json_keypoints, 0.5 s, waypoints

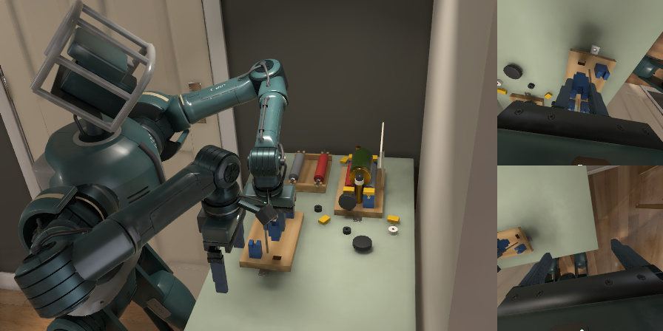R 363 -201 271, 0 -1 -100, 0 -100 1, 110. L 376 91 129, -1 21 -98, -100 -1 1, 29. Base. Camera 635 -919 957, -25 81 -53, 97 23 -9
{"right": {"points": [363.2, -199.7, 390.8, 363.1, -135.6, 270.3, 363.2, -265.6, 271.4]}, "left": {"points": [377.2, 66.8, 246.3, 351.6, 91.3, 129.1, 400.6, 91.7, 128.7]}, "base": [0.0, 0.0, 0.000]}

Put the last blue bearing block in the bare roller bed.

{"right": {"points": [363.1, -200.6, 390.9, 363.0, -135.6, 271.0, 363.1, -265.6, 270.9]}, "left": {"points": [376.6, 66.9, 196.6, 365.8, 91.0, 79.1, 385.8, 91.1, 79.0]}, "base": [-0.6, 0.3, 0.000]}
